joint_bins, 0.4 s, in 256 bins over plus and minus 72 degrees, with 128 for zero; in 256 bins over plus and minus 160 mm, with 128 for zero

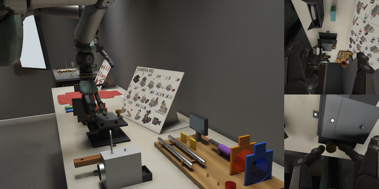R joints 99 -16 -120 97 -57 5 -84, 356 117 100, -1 -2 -100, 28 -96 1, 33, tips 0 -26 145, 23 98 133, 0 25 147, -23 99 132. L joints -38 107 32 109 -62 35 -54, 452 354 279, -1 -48 -88, 100 0 -1, 126, tips 0 76 145, 23 -74 147, 0 -74 147, -23 -74 147. Torso joints 882. Base. Camera 207 -990 406, 33 92 -21, 94 -35 -5

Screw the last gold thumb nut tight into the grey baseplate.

127 128 128 128 128 127 131 43 128 130 128 128 128 128 128 125 128 128 128 128 128 128 128 128 128 128 128 255 128 128 128 128 128 128 128 128 128 128 128 128 128 128 128 128
